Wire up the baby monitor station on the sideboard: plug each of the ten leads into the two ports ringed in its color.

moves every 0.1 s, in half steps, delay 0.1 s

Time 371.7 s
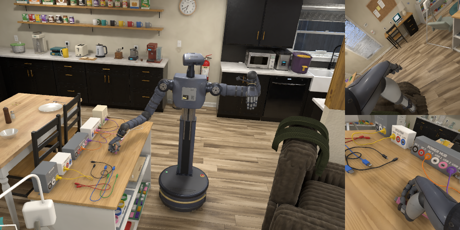C525 R393801709515593466403508478000t518538606i519557608m506543573r490541564l479539558e451759801 L645684699500600500515500599096t515512623i521394624m504394625r487393622l472396602e683686775

R503478512499500506500t500493501i499505500l500500501
R508476523498500508500t500494500r500499501
R512478533498500508500e507506543
R513480537498500508500e508504548
R510484534498500508500
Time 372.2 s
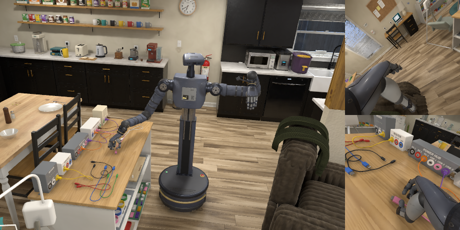C525 R394795713512593466403504478007t517531606i518562608m506543575r490540566l478539560e451760806 L646685699500600500515500599096t515512623i521394624m504394625r487393622l472396602e683686775

R507490524
R504494514499500503500
hold
hold
hold
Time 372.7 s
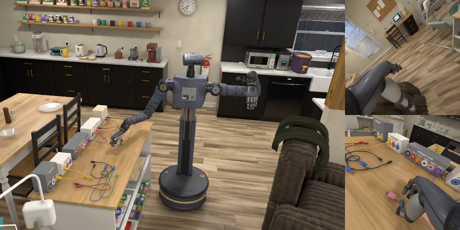C525 R396793719507593465402499478007t517531606i518563608m506543575r490540566l478539560e453761813 L646685699500600500515500599096t515512623i521394624m504394625r487393622l472396602e683686775

hold
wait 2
R496512498500508500500
R494524494500514500500
R496536491500512500500
R498538487500506500500
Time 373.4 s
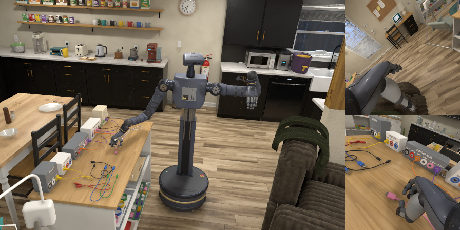C525 R395795718506593464401500483007t517531606i518563608m506543575r490540566l478539560e454761811 L645684699500600500515500599096t515512623i521394624m504394625r487393622l472396602e683686775

R501532490
R502524492500502500500
R501516494
R499510496
R499506498
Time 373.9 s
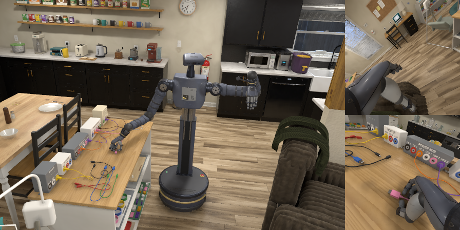C525 R395803716505593464401500486007t517531606i518563608m506543575r490540566l478539560e457763807 L645684699500600500515500599096t515512623i521394624m504394625r487393622l472396602e683686775

R500502500
hold
Rt500504500i500495500
Ri501495500
Rt500504500i501494500
Rt500503500i501494500
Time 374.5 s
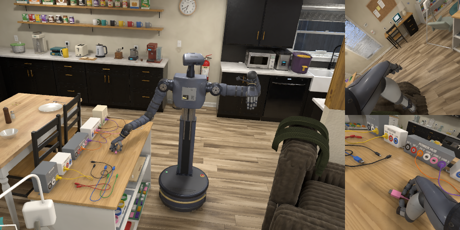C525 R395803716505593464401500486003t517533606i518559608m506543575r490540566l478539560e457763807 L645684699500600500515500599096t515512623i521394624m504394625r487393622l472396602e683686775

Ri500494499
Rt500502500i500495499
Rt500498500i500499499
Rt501501499i501497498m500500499r500500499l500500499
Rt501503498i501495497m500500497r500500497l501500497
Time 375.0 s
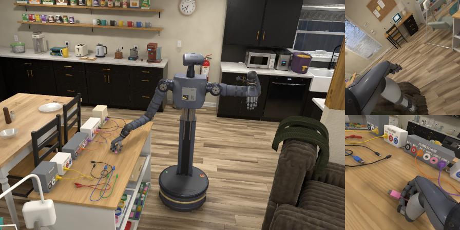C525 R395803716505593464401500486000t517535607i519554608m506543575r490540566l478539560e457763807 L645684699500600500515500599096t515512623i521394624m504394625r487393622l472396602e683686775

R500498500
R500494500m500500497r500500497
R500490500m500500497r500500497l500500498
R500488500m500500497l500500498
R500482500m500500497r500500497l500500498
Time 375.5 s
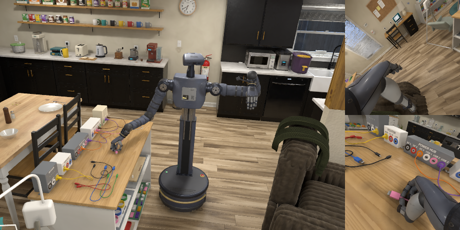C525 R395802716505593464401500486000t518535606i519552607m506543571r490540562l479539556e457763807 L645684699500600500515500599096t515512623i521394624m504394625r487393622l472396602e683686775

R500476500m500500497r500500497l500501498
R500472500
R500472500m500500497r500501498l500501498
R500476500
R500480500
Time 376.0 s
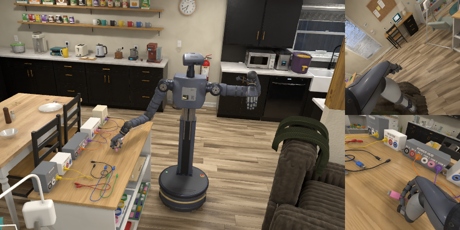C525 R395796716505593464401500486000t518535606i519552607m507543566r490540558l479540553e456762807 L645684699500600500515500599096t515512623i521394624m504394625r487393622l472396602e683686775

R500488500m500501499r499502499l500501499
R500494500
hold
hold
hold
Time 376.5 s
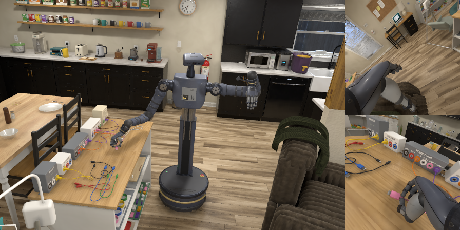C525 R395793716505593464401500486000t518535606i519552607m507544564r490543557l478542552e455762807 L645684699500600500515500599096t515512623i521394624m504394625r487393622l472396602e683686775

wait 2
R498496504t500504498i501496498
R497490509500502500500m500501499r500500499
R494482521500506500500e494496516
R494476530500508500500l500500499
R490474540501516497500
R489476548501524497500
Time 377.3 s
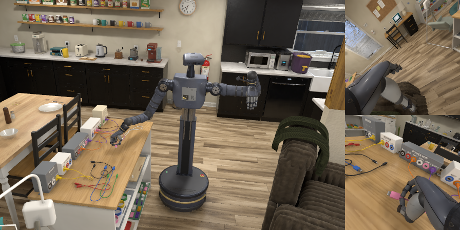C525 R394790720503593464401500490000t517536606i520552607m507545563r490542556l478542551e454761810 L645684699500600500515500599096t515512623i521394624m504394625r487393622l472396602e683686775

R487484557501534497500
R484492563501542497500
R483496569499548496500
R482500574499552496500
R481500580499554496500e521510498
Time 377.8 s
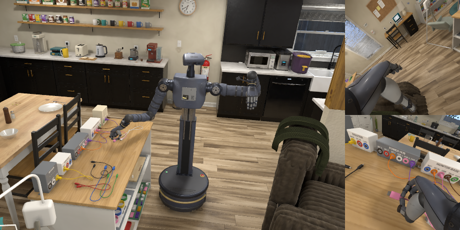C525 R390786735495593464403503522000t517536606i520552607m507545563r490542556l478542551e460764812 L645685699500600500515500599096t515512623i521394624m504394625r487393622l472396602e683686775

R480502583499554496500e516506499
R478500586499554496500e515506497
R479500588499554496500e514504496
R479500588499552496500e508504494
R479502588498552497500e504502492
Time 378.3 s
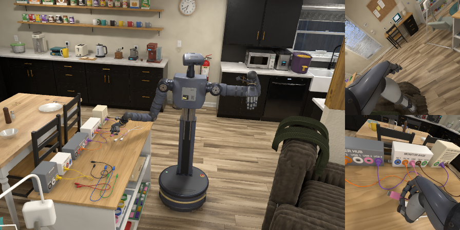C525 R383786757482593469425507566000t517536606i520552607m507545563r490542556l478542551e465766811 L645684699500600500515500599096t515512623i521394624m504394625r487393622l472396602e683686775

R478502586498554497500e499500491
R477500585498552497500
R477500582498550497500
R479502581496548498500
R481500573497544499500
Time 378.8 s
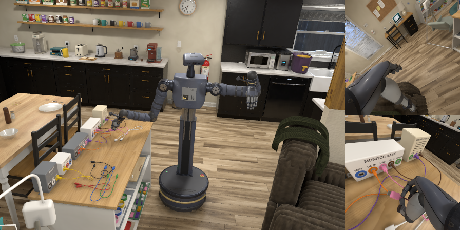C525 R377786781472593477464512593000t517536606i520552607m507545563r490542556l478542551e465766809 L645684699500600500515500599096t515512623i521394624m504394625r487393622l472396602e683686775

R481500570497542499500
R483502564499540498500e477492498
R483502562499538498500
R484500556497534499500
R487500549497530499500
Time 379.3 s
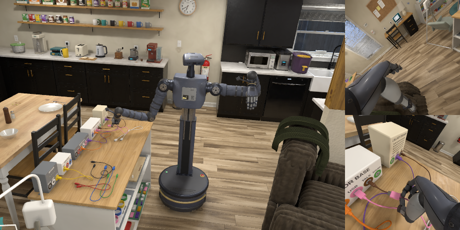C525 R372787799466593487502514599000t517536606i520552607m507545563r490542556l478542551e460764807 L645685699500600500515500599096t515512623i521394624m504394625r487393622l472396602e683686775

R490500535500522500500
R493500522500512500500
R497500509500506500500
hold
hold
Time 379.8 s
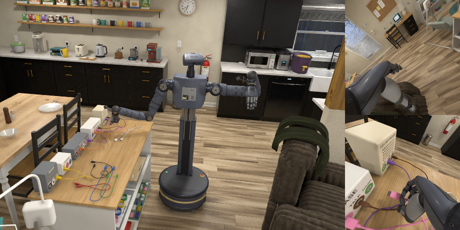C525 R369787808464593492519516597000t517536606i520552607m507545563r490542556l478542551e457763806 L645684699500600500515500599096t515512623i521394624m504394625r487393622l472396602e683686775

B501500500
B506500500
B516500500
B528500500
B539500500
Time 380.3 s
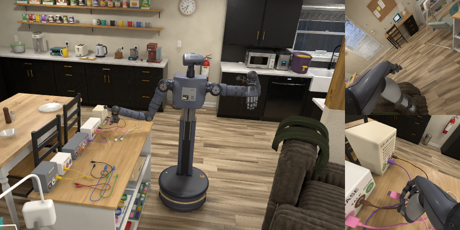C525 R369787806464593491519516597000t517536606i520552607m507545563r490542556l478542551e456762803 L645684697500600500515500599096t515512623i521394624m504394625r487393622l472396602e682686772

B548500500
B555500499
B561500499
B566500500
B568500500
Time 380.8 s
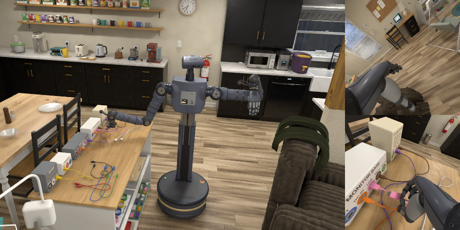C525 R365787780464593492519516597000t517536606i520552607m507545563r490542556l478542551e452763778 L641684670500600500515500599096t515512623i521394624m504394625r487393622l472396602e679686746

R501500497 B567500500
B565500500
B560500500
B554500500
B545500499
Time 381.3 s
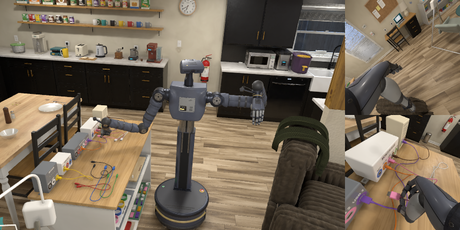C525 R360787744464593492519516597000t517536606i520552607m507545563r490542556l478542551e447763743 L636685635500600500515500599096t515512623i521394624m504394625r487393622l472396602e673686712

B536500500
B525500500
B514500500
hold
hold
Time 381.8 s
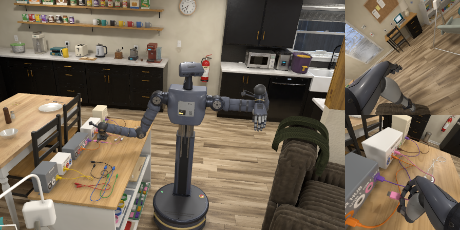C525 R358787727464593492519515597000t517536606i520552607m507545563r490542556l478542551e445763726 L633685617500600501515499599096t515512623i521394624m504394625r487393622l472396602e671686695

hold
hold
hold
R503498493500496500500
R509494492502490499500
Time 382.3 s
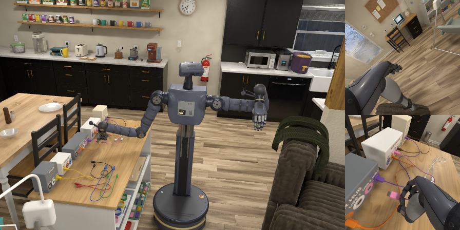C525 R358787728464593492519516597000t517536606i520552607m507545563r490542556l478542551e445763726 L633685619500600500515500599096t515512623i521394624m504394625r487393622l472396602e671686695

R517492486504478499500
R524492479504466499500
R531496470506454498500
R533496466509446499500
R536498467510440501500e545508557
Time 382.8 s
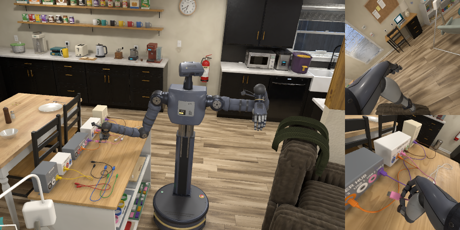C525 R363785723467594487495512599000t517536606i520552607m507545563r490542556l478542551e451765731 L633684619500600500515500599096t515512623i521394624m504394625r487393622l472396602e671686695

R536500467510438501500e543504565
R536502467508438502500e540500565
R532504465508440502500
R528510467507448503500
R521516470504458502500e515486555
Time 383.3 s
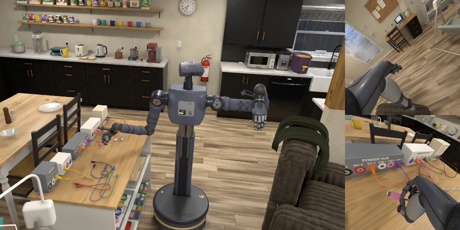C525 R372786714476595480443503582000t517536606i520552607m507545563r490542556l478542551e462766746 L633684619500600500515500599096t515512623i521394624m504394625r487393622l472396602e671686695

R512524475503470501500e496482555
R505526482503482501500e484482544
R502526489e485486529
R497524492e488490515
R494528492e495498503
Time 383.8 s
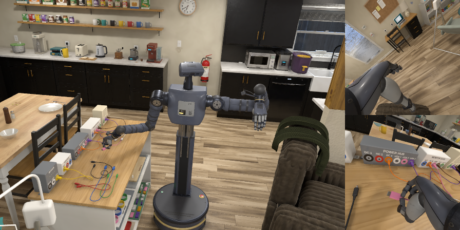C525 R376791708480595478425499566000t517536606i520552607m507545563r490542556l478542551e461762758 L633684619500600500515500599096t515512623i521394624m504394625r487393622l472396602e671686695

R493532490
R492534491
R493534493
R494530494
R497522495t501504498r500501500
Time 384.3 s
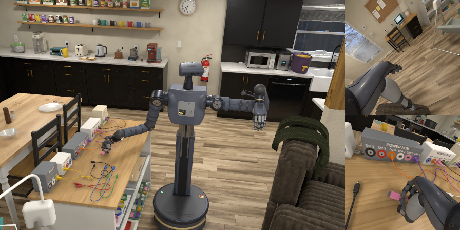C525 R374800706480595478425500566000t517536606i520552607m507545563r490542556l478542551e460762757 L633684619500600500515500599096t515512623i521394624m504394625r487393622l472396602e671686695

R498512497500498500500t501502499i500499499m500499502r500500502l501500501
Rt500498500i499506500m500499506r500499504l501499503
Rt500496501i498511501m500497509r500499506l501497506
Rt500495501i498511501m500499508r500499504l501498507
Ri499506500l500499505
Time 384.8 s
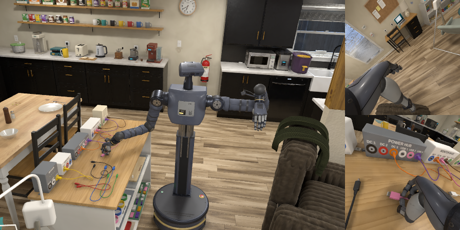C525 R374803705480595477424500565001t517534606i519557607m507543569r490542560l479540554e461763756 L633684619500600500515500599096t515512623i521394624m504394625r487393622l472396602e671686695

Rr500500502
Rm500501501r500500502
R500498500r500500502l501500501
R500490500r500500502
R501478502498500501500
R506466508497500502500r500499501
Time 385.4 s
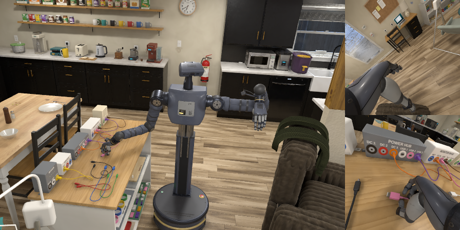C525 R374802705480595477424500565008t517530607i518563607m507544574r490541564l479539559e460763756 L633684619500600500515500599096t515512623i521394624m504394625r487393622l472396602e671686695

R512460514495500503500r500499501e510492522
R512464514494500506500e511492524
R510472512e510494519
R506484506497500502500e503494515
R501494502e494492513
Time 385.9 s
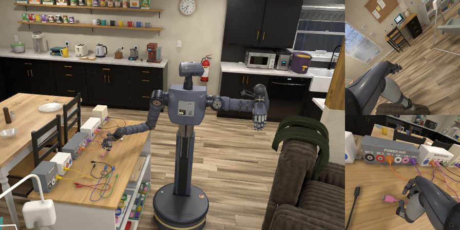C525 R376793708477594474424499565008t517530607i518563607m507544574r490540566l479539560e463761760 L633685619500600500515500599096t515512623i521394624m504394625r487393622l472396602e671686695

Re492494510
R500500500
hold
hold
hold
R498508497500494500500
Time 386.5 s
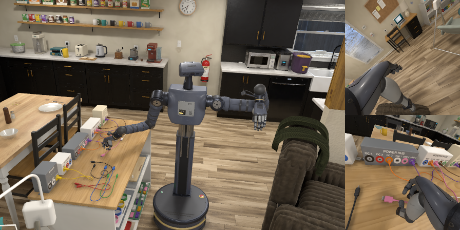C525 R376792708477593473424500565008t517530607i518563607m507544574r490540566l479539560e462760762 L633684619500600500515500599096t515512623i521394624m504394625r487393622l472396602e671686695

R495516496500488500500
R491526494498478501500
R489534491498472501500
R491534489498476501500
R492528491498482501500
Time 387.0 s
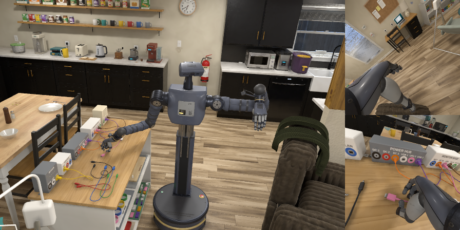C525 R375798706480593470416500554008t517530607i518563607m507544574r490540566l479539560e461758766 L633684619500600500515500599096t515512623i521394624m504394625r487393622l472396602e671686695

R494522492
R496518493500496500500
R498512494
R498508497
hold
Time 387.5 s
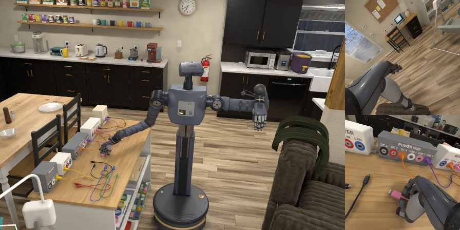C525 R373803704483593468411500546008t517530607i518563607m507544574r490540566l479539560e461758766 L633684619500600500515500599096t515512623i521394624m504394625r487393622l472396602e671686695

hold
Rt500504500i500496500
Rt500505500
Ri501495500
Ri501495500
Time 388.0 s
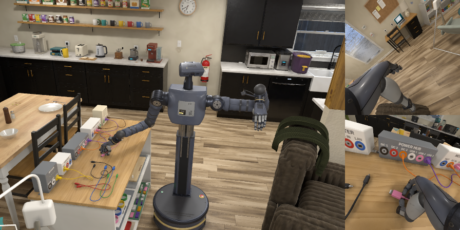C525 R373803704483593467411500546004t518534606i518560608m507544574r490540566l479539560e460758766 L633685619500600500515500599096t515512623i521394624m504394625r487393622l472396602e671686695

Rt500499499i500499499
Rt500501498i500497498m500500498r500500498l500500498
Rt500502498m500500497r500500497l500500497
R500500500t500504499i501496499m500500497
R500496500m500500497r500500497l501500497
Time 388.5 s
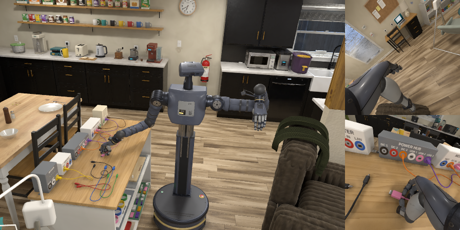C525 R373804704483593467411500546004t518533606i518560608m507544572r490540564l479539557e460758766 L633685619500600500515500599096t515512623i521394624m504394625r487393622l472396602e671686695

R500492500t500503499m500500497r500500497e494496506
R500486500t500502499i500498499m500500497l500501498
R500482500r500501498
R500476500
R500472500r500501500
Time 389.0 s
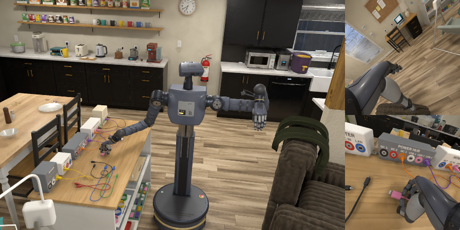C525 R373800704483593467411500546004t517533606i518559608m507544568r490541560l479540555e460757767 L633684619500600500515500599096t515512623i521394624m504394625r487393622l472396602e671686695

R500472500
R500476500
R500480500
R500488500
R500494500
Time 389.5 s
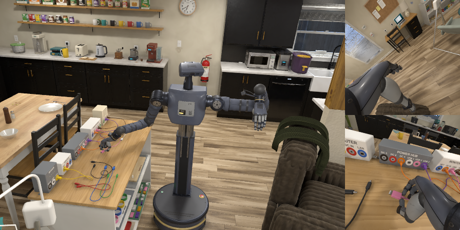C525 R373794704483593467411500546004t517533606i518559608m507544568r490541560l479540555e458757768 L633684619500600500515500599096t515512623i521394624m504394625r487393622l472396602e671686695

hold
hold
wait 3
R500508500
R500514500
R500522500
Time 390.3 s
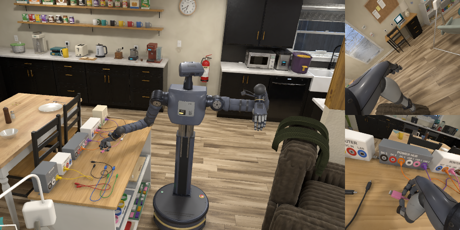C525 R373795704483593467411500546004t517533606i518559608m507544568r490541560l479540555e458757768 L633684619500600500515500599096t515512623i521394624m504394625r487393622l472396602e671686695

R500526500e502500499
R500528500
R498528501
R500524500
R500518500t501501500
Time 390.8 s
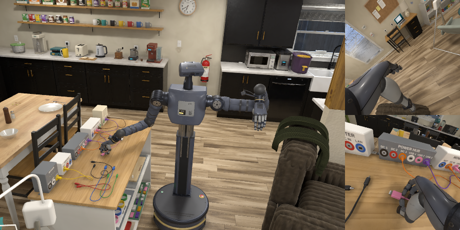C525 R373802704483593468411500546004t517533606i518559608m507544568r490541560l479540555e460757767 L633684619500600500515500599096t515512623i521394624m504394625r487393622l472396602e671686695

Rt500501500i500499500
Rt500499500i500501500
Rt500498500i500503500
Rt500497500
R500500500t500498500i500503500m500500502r500500502l500500501
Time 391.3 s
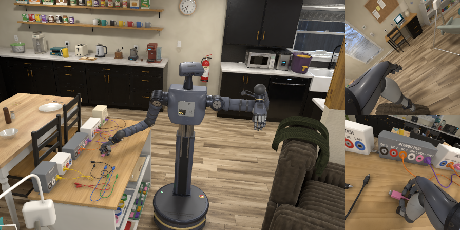C525 R373803704483593467411500546006t518532606i518561608m507544568r490541560l479540555e460758766 L633684619500600500515500599096t515512623i521394624m504394625r487393622l472396602e671686695

Rm500500504l500499502
R503502501500496500500m500500505l501499503
R504502502500492500500t500504500i500495500m499500505r500499504l501499504
R502502503500492500500t500505500
Rl500500502
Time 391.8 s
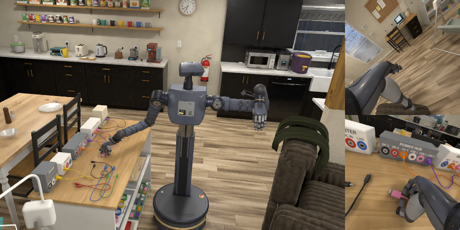C525 R374803704484593467410500543005t518532606i518561608m506544573r490540564l479539558e460757768 L633685619500600500515500599096t515512623i521394624m504394625r487393622l472396602e671686695

Ri501495500
Ri501495500
Rt500501500i501495500
Rt500502500i500495499
Rt500499500i500499500
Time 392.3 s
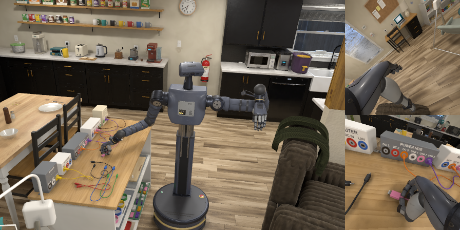C525 R374803704484593467409500542000t518536606i519554608m506544574r490540566l479539560e460757768 L633685619500600500515500599096t515512623i521394624m504394625r487393622l472396602e671686695

Rt500502499i500497498m500500499l500500499
Rt500503498i501496497m500500497r500500497l501500497
hold
R500500500i501497499m500500497
R500496500t500501500m500500497r500500497l500500498
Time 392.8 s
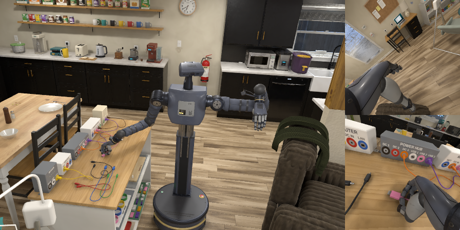C525 R374804704484593467409500542000t518536606i519553607m506544572r490540563l479539557e460757768 L633685619500600500515500599096t515512623i521394624m504394625r487393622l472396602e671686695

R500490500m500500497l500501498
R500486500t500502499r499501498
R500482500l500501499
R499476498
R499472498
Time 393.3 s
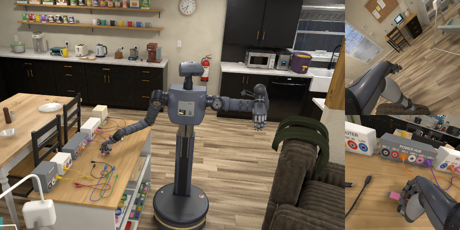C525 R374800704484593467409500542000t518536606i520553608m506544568r490541560l479540555e460756769 L633684619500600500515500599096t515512623i521394624m504394625r487393622l472396602e671686695

R500474500e489492509
R500476500
R498480501
R498488501
R500494500
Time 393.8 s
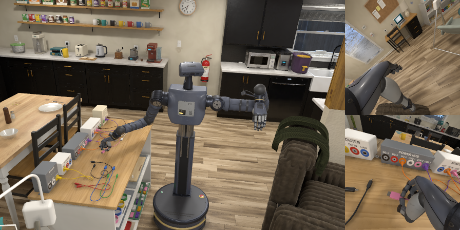C525 R374794704484593467409500542000t518536606i520553608m506544568r490541560l479540555e458755770 L633684619500600500515500599096t515512623i521394624m504394625r487393622l472396602e671686695

hold
hold
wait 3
R499496503498506501500
R498492504499512503500
R496484508499522503500
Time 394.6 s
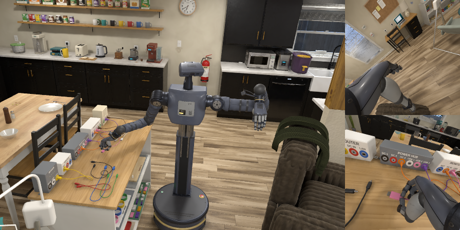C525 R373793704483593467411500545000t518536606i520553608m506544568r490541560l479540555e458755770 L633684619500600500515500599096t515512623i521394624m504394625r487393622l472396602e671686695

R493480512501532504500
R489480517501540504500
R485484522499546503500e495522453
R483492528499550503500t500503499e490518452
R480496532501552502500i500497498m500500499r500501499e487516448
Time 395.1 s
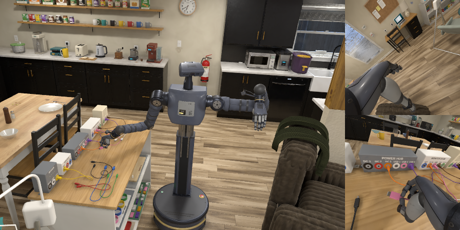C525 R370789709470592474431497572000t518536606i520553608m506544568r490541560l479540555e459760761 L633685619500600500515500599096t515512623i521394624m504394625r487393622l472396602e671686695

R482500534500552500500t500504498i500496498m500500498l500501499e485514448
R480500535499550498500
R478500536499548498500t500502499i500498499
R477498537497548499500m500500501l501499500
R478500536497550499500r500500501l501499501
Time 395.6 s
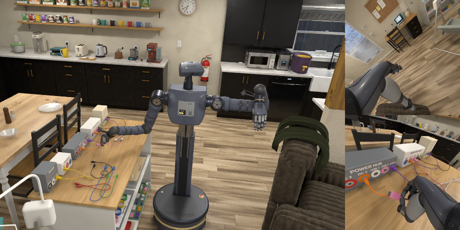C525 R365788719462592490470498595000t517536606i519553608m506544566r490542559l478541554e455764747 L633685619500600500515500599096t515512623i521394624m504394625r487393622l472396602e671686695

R477502534496548498500
R478506529492546496500e461492459
R479510526488544493500e460490462
R477514520486540493500e460488462
R476518514486532493500
